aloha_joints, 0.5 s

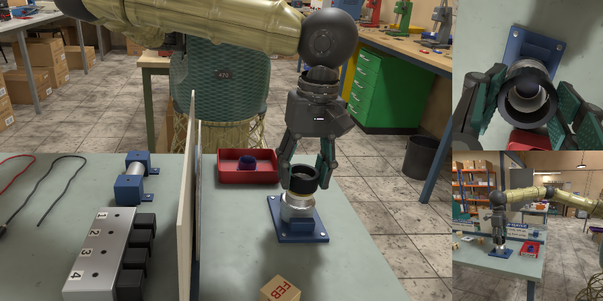R joints 107 12 77 80 108 84 -116, 800 119 962, 0 0 -100, 1 -100 0, 56. Torso joints 546. Base. Camera 1298 -52 1270, -88 6 -46, 5 100 4
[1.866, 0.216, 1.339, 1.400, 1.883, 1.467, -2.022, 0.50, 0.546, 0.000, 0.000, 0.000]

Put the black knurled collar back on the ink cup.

[1.857, 0.217, 1.333, 1.406, 1.876, 1.456, -2.018, 0.42, 0.546, 0.000, 0.000, 0.000]
